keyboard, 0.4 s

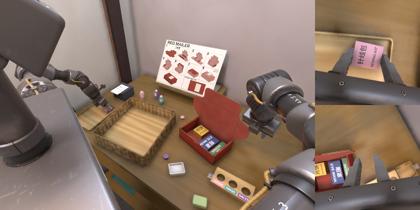R 374 520 457, 34 90 25, 60 0 -80, 26. L -384 724 905, 22 94 27, 77 0 -64, 56. Base. Camera 751, -3 62 78, 100 5 0

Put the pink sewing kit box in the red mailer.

L> r51 s1 x2
